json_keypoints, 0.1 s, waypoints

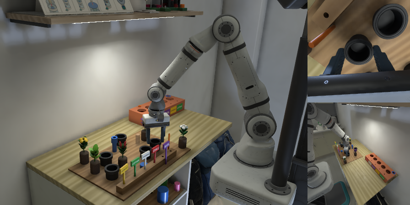R 445 175 60, 0 0 -100, 61 79 -1, 54. Base. Camera -216 1119 665, 55 -76 -35, -80 -59 3
{"arm": {"points": [445.9, 175.9, 179.6, 422.9, 145.9, 59.8, 468.0, 204.9, 59.4]}, "base": [0.0, 0.0, 0.000]}

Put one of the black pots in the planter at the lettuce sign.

{"arm": {"points": [451.5, 145.7, 203.7, 430.3, 118.0, 83.6, 472.9, 174.1, 83.8]}, "base": [-0.3, -0.1, 0.001]}
